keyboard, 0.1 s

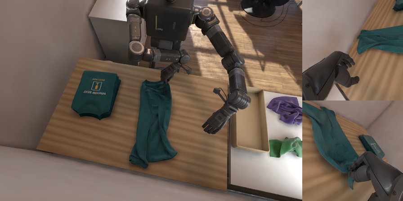R 99 973 575, -7 100 -4, -86 -8 -50, 0, tips 15 39 124, 21 51 126, 2 48 124, -13 47 122, -28 49 110. L 309 849 229, 0 100 1, 73 0 68, 40, tips 15 -19 125, 21 -74 125, 4 -74 125, -13 -75 121, -28 -76 110. Base. Camera 1070, -1 92 40, 100 1 0

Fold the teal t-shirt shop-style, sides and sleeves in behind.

R> a4 r4 s2
